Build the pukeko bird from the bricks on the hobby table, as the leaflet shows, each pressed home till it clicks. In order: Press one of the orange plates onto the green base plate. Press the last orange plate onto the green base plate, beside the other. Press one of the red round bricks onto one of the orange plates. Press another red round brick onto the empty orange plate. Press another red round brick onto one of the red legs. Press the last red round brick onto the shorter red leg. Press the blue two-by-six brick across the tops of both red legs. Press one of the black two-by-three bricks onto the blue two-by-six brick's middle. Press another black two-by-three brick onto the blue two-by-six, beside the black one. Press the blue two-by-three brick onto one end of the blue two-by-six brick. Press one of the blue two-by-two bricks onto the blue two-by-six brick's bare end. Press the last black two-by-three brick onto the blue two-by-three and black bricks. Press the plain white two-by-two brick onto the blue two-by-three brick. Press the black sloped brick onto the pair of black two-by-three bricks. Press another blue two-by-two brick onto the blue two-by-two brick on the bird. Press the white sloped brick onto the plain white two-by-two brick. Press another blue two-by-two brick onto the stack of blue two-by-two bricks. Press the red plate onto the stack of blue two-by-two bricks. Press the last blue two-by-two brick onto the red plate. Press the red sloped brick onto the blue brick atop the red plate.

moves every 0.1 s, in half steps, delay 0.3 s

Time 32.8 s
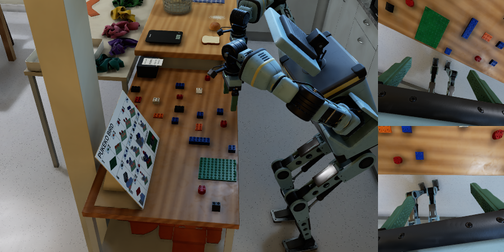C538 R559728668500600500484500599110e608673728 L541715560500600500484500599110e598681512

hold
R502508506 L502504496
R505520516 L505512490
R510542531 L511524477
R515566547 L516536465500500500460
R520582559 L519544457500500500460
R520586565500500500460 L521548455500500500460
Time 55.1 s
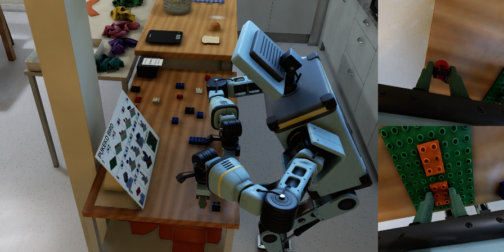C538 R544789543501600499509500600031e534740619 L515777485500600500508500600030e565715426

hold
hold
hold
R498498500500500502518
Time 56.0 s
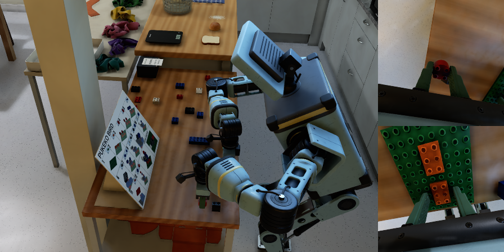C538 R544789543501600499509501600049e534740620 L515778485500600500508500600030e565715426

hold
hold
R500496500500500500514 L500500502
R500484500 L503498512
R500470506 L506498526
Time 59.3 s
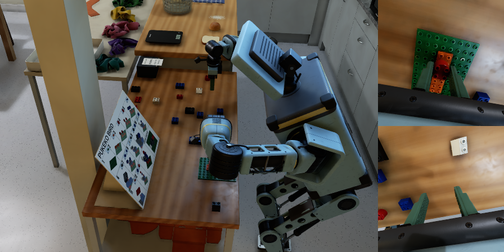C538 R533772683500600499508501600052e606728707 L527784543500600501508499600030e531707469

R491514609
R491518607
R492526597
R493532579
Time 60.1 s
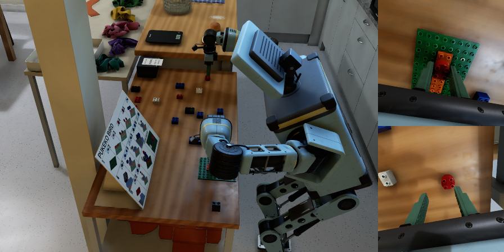C538 R530780726500600499509501600052e604730706 L527784543500600500508500600030e531707469

hold
hold
hold
R500518500 L496502504
R498536502 L493504509
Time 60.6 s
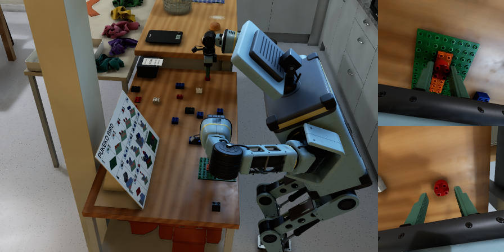C538 R530783727500600500508500600052e604731706 L527784543500600500508500600030e531707469

R498538502 L491510509
R500528500500500500460 L494514504
R500514500500500500460 L496512500
R500504500500500500460 L496508500
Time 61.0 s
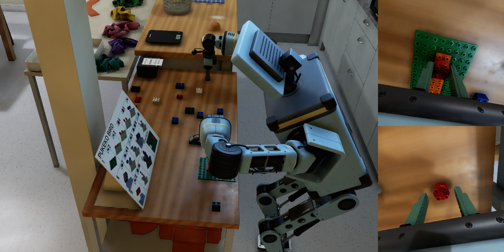C538 R529788727500600500509500600052e603732706 L526785545500600500508500600030e530708470

R500500500500500500467 L496506500
L496506500
L498504500
L500504500
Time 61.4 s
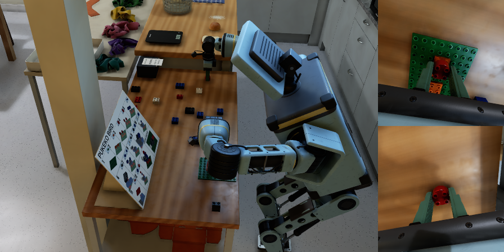C538 R529790727500600500509500600030e603732706 L525787545500600500508500600030e529709471

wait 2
L500514500
L500522500
L500522500
hold
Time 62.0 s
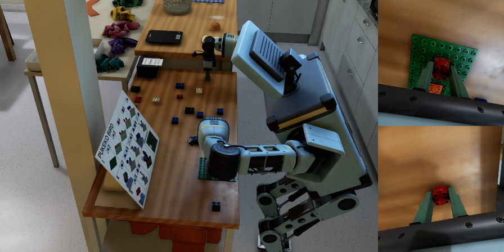C538 R530790727500600500509500600030e603732706 L525787545500600500508500600030e529709471

L500510500
L500502500
hold
hold
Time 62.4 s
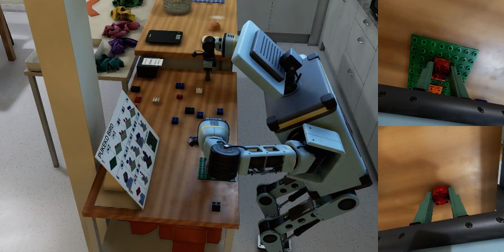C538 R530790727500600500509500600030e603732706 L525788545499600500508500600030e529710471

hold
L500500500500500498519
hold
hold
hold
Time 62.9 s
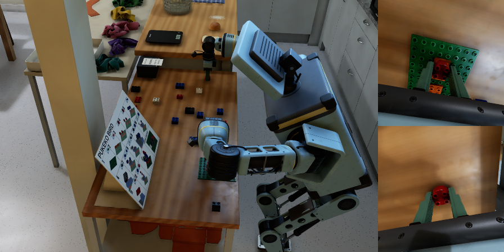C538 R529790727500600500509500600030e603732706 L525788545500600500508500600030e529710471

R500492500 L502496500
R500478498 L500486500
R501464478 L500472496
R504456444 L499458486
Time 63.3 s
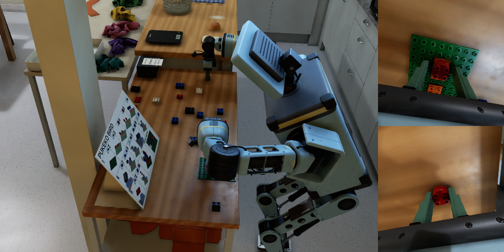C538 R529789727500600500509500600030e603732706 L525788545500600500508500600049e529710471

R504460414 L500458470e520474467
R507468399 L499470450e527480452
R507476393e510490503 L500482438
R507482391e502490502 L500490434
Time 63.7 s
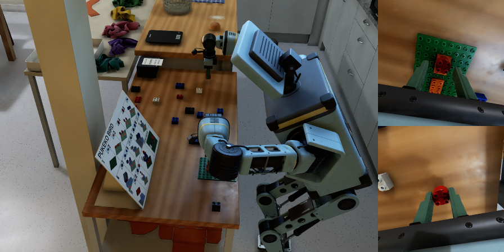C538 R530781716500600500508500600030e606730707 L525780542500600501508499600049e532706467

R507484389 L500492434500500500503
R509488389 L498496434
R507488391 L498496432
R507490389 L500498432
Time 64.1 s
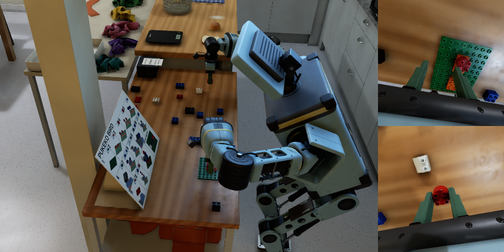C538 R532777696500600500508500600030e607729707 L525778530500600501508499600049e537705457

R507492389 L500500434
R507492389 L498502434e547512449
R507492389 L498502434e549508453
R507492389e433504480 L498500432
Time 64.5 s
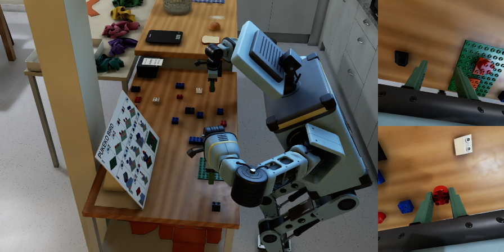C538 R534775669501600500508500600030e600730706 L525777513500600501508499600052e548709441

R507496387498500502500e428502475 L500500432
R507496389 L500502434
R509496389 L498502436
R509496389 L498504440
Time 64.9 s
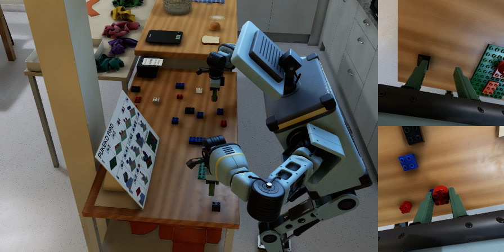C538 R535773649501600500508499600030e590731703 L524777500500600501508499600052e557711433

R507498387 L499504452
R507498389e409500430 L500502468
R507500389e413496423 L499500484
R507500389 L500500494
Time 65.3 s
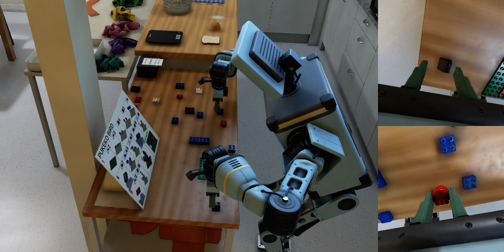C538 R537772622500600500508500600030e567733691 L524778486500600501508499600052e569717424

R509502389
R509502389e434476410
R509502391e442468404
R509504391e449482401
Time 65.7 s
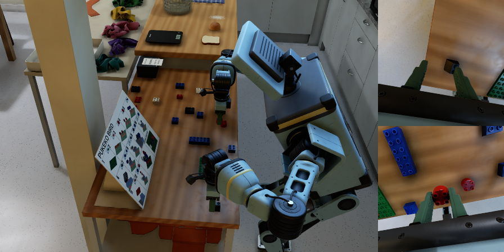C538 R539773598501600500508500600030e549733672 L524778484500600500508500600052e571717423

R509508389
R507508391
R509512389
R509514389
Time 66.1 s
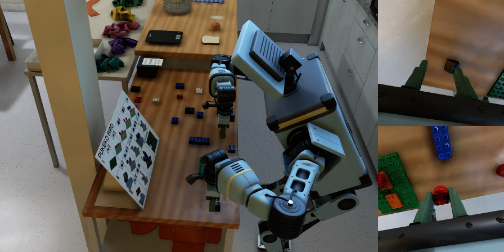C538 R541773578501600501509499600030e540729656 L524778484500600500508500600052e571717423

R507520399
R506530411
R504536438e500512442
R502534472
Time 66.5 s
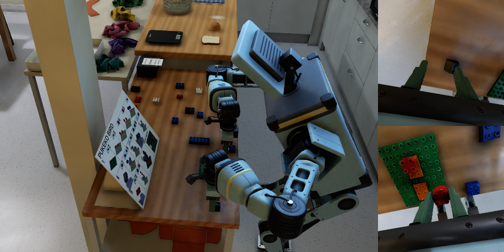C538 R543777551501600501509499600030e533731627 L524778484500600500508500600052e571717423

R500522494
hold
R500502502
hold
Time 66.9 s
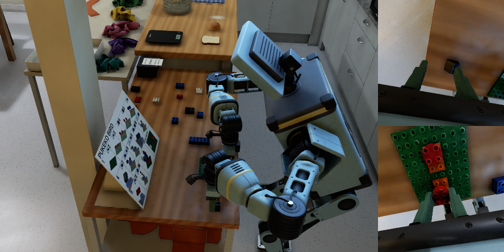C538 R543783543501600500509500600030e534733619 L524778484500600500508500600052e571717423

hold
R496506502
R494510502
R494512502
R494510502
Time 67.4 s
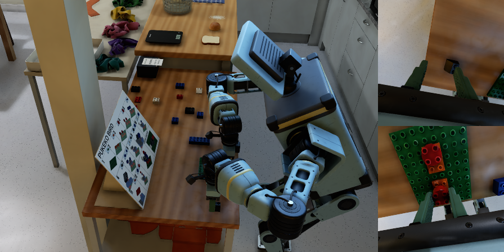C538 R543784543501600500508500600030e534733619 L524778484500600500508500600052e571717423

R494506500
R496504500
R498504500
R500506500
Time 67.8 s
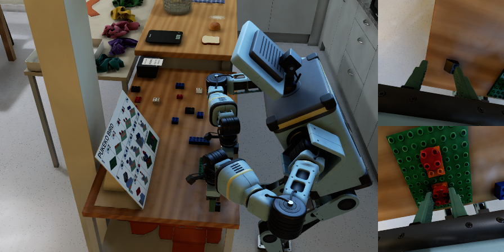C538 R542786544501600500509500600030e534735620 L524778484500600500508500600052e571717423

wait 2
R500514500
R500522500
R500520500
hold
R500512500
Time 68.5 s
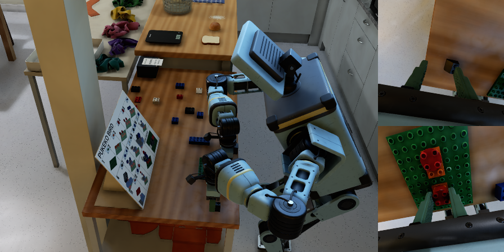C538 R542787544501600500509500600030e534735620 L524778484500600500508500600052e571717423

R500504500
R500502500
hold
hold
R500502500500500500519
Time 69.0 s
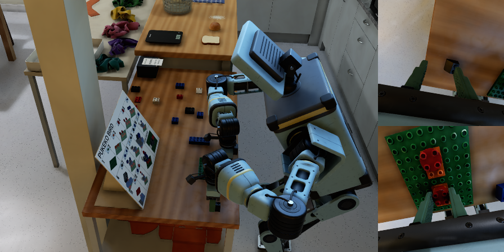C538 R542787544501600500509500600030e534735620 L524778484500600500508500600052e571717423

hold
hold
hold
R500490500
R500476500
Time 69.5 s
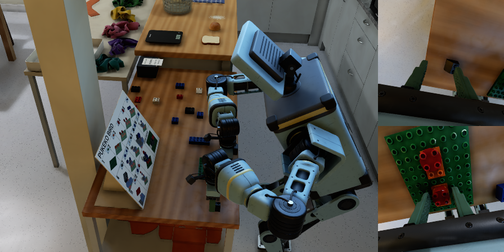C538 R542787544501600500509500600049e534736620 L524778484500600500508500600052e571717423

R501456512
R502438532
R502438560500502500503
R504454586e503472582
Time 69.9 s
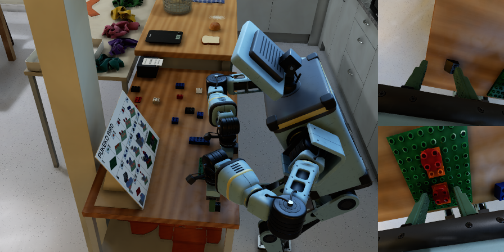C538 R542785544501600500509500600049e534734620 L524778484500600500508500600052e571717423

R505472602500500500500
R505482608
R505490610
R505498610
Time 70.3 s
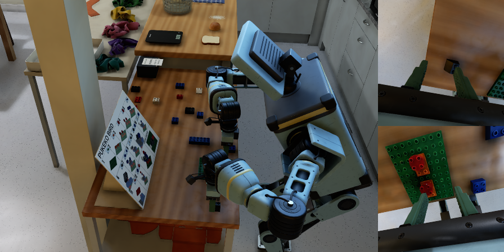C538 R542773555501600500509500600052e534728631 L524778484500600500508500600052e571717423

R505504610
R505508610
R505514604
R504522592e564508590
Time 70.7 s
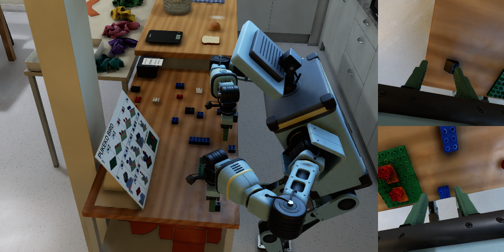C538 R543771582500600499509501600052e542729661 L524778484500600500508500600052e571717423

R503526570502498500500
R503524544
R501518520
hold
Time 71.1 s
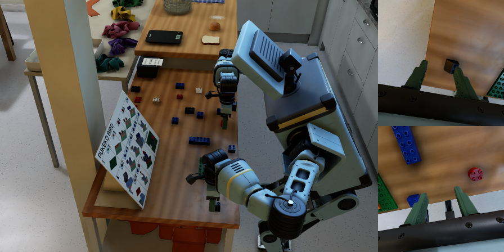C538 R544774601500600499509501600052e552731676 L524778484500600500508500600052e571717423

hold
hold
hold
hold
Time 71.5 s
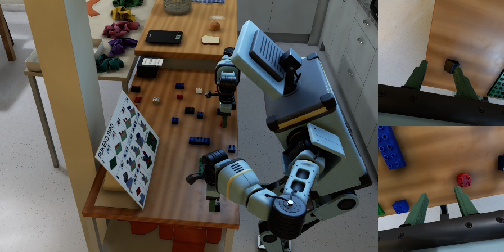C538 R545777607500600500508500600052e557732682 L524778484500600500508500600052e571717423

B499499501
hold
hold
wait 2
R501500508
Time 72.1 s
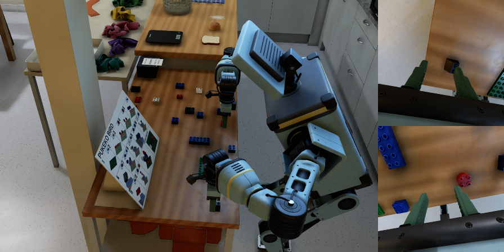C538 R545777607500600500508500600052e557732682 L525778484500600500508500600052e572717423

R501500522
R502502538
R503506550
R503516548
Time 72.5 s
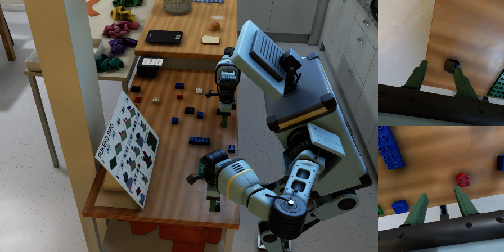C538 R545777609500600500508500600052e559732684 L525778484500600500508500600052e572717423

R503524540
R502522524
R501518508
hold
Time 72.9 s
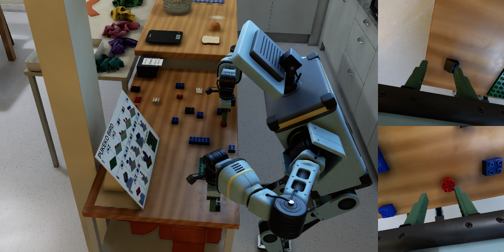C538 R545780618500600500508500600052e568734691 L525778484500600500508500600052e572717423

hold
R500500500
hold
R500504500
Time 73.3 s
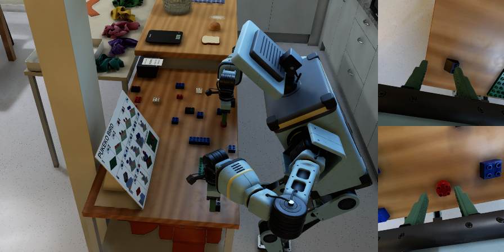C538 R546782619500600500508500600052e569735692 L525778484500600500508500600052e572717423

R502518506
R503534510500502500500
R503536508
R502530502
R500516500
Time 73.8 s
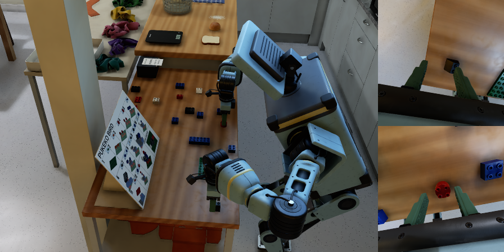C538 R546785620500600500508500600052e570735692 L525778484500600500508500600052e572717423

hold
hold
R500500500500500500460
R500500500500500500460
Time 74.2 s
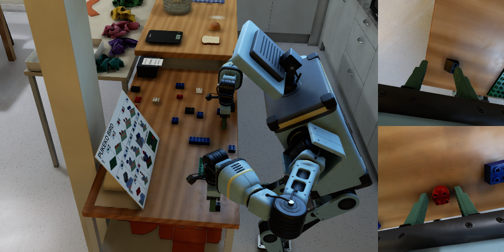C538 R546790621500600500509500600052e571738693 L525778484500600500508500600052e572717423

R500500500500500500460
R502500500500500500469
hold
R500500500
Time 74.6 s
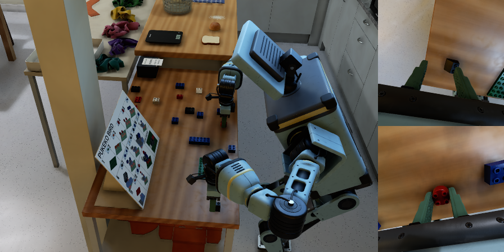C538 R546790621500600500509500600030e571738693 L525778484500600500508500600052e572717423

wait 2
R500484498
R497468492
R489460461e456480473
R481462427
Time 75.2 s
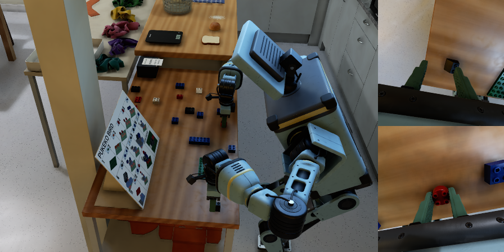C538 R546790621500600500509500600030e571738693 L525778484500600500508500600052e572717423

R476468405
R473476398
R473480396
R473484396e431488400
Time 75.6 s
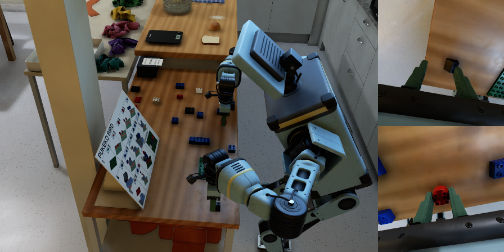C538 R544783613500600500509500600030e562735687 L525778484500600500508500600052e572717423

R475486393e441486400
R475488393e451492399
R473490396e459490398
R473494396
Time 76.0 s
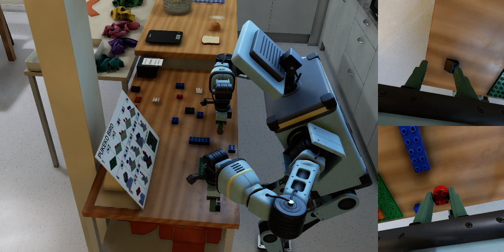C538 R538778588501600501509499600030e542733660 L525778484500600500508500600052e572717423

R473494394
R473496396
R476502403
R478506415
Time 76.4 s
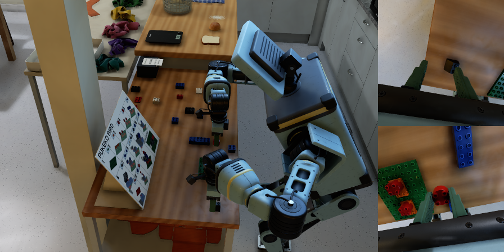C538 R532776565501600501509499600030e535731638 L525778484500600500508500600052e572717423

R487514449
R495522480
R498518498
hold
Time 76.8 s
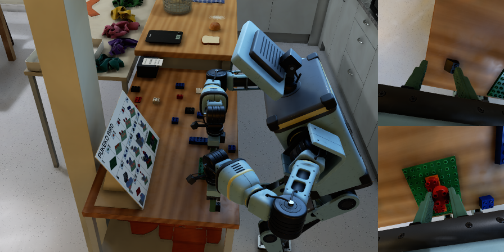C538 R527776545501600501509499600030e534732620 L525778484500600500508500600052e572717423

hold
hold
R498504502
R496508502
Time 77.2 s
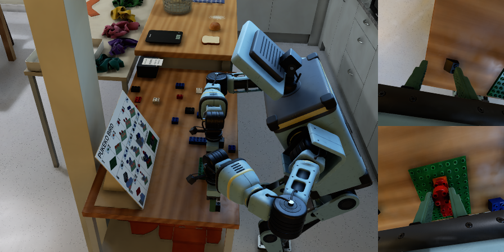C538 R527779544500600500509500600030e534733620 L525778484500600500508500600052e572717423

R494508502
R494508502
R496506500
R496504500
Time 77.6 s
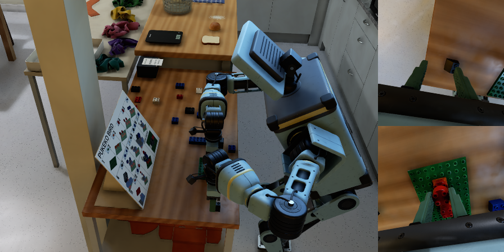C538 R526780545500600500509500600030e534734621 L525778484500600500508500600052e572717423

R498504500
R500506500
hold
hold
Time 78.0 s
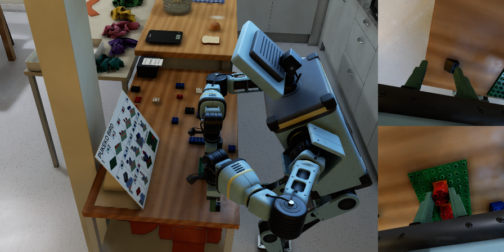C538 R525781545500600500509500600030e534734621 L525778484500600500508500600052e572717423

R500514500
R500520500e500500500
R500520500e500500500
R500518500e500504500
R500510500e500504500
R500502500e500502500
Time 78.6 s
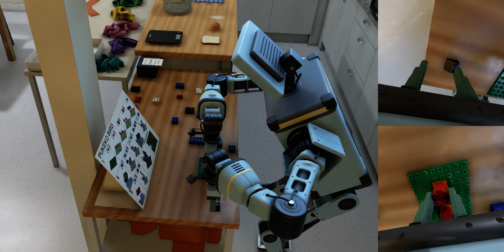C538 R525782545500600500509500600030e534734621 L525778484500600500508500600052e572717423

R500500500e500500500
Re500500500
hold
hold
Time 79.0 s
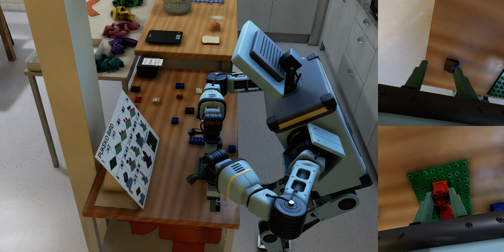C538 R525782545500600500509500600030e534733621 L525778484500600500508500600052e572717423

R500500500500500500519
hold
hold
hold
R500492500 L500498506
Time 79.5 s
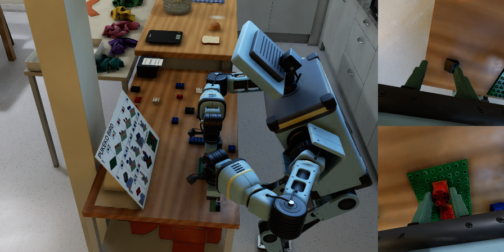C538 R525782545500600500509500600048e534733621 L525778484500600500508500600052e572717423

R500476500 L503494516500502500500
R497456514 L506490534500506500500
R492440537500504500500 L509490552500508500500
R486440563500506500500 L510490567500508500500
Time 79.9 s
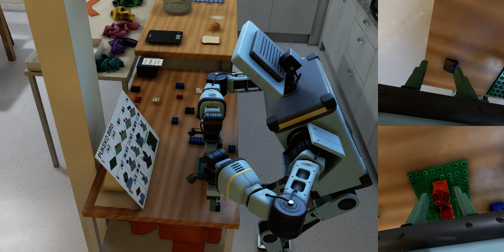C538 R525780545500600500509500600049e534732621 L525777486500600500508500600052e571717424

R480458588500508500500 L513492577500510500500e444470540
R477478604500510500503 L513494579500510500500e441468548
R477488610500510500500e519482601 L513494577500508500500e441474554
R477494612502508500500e525474601 L513496577500508500500e443476554
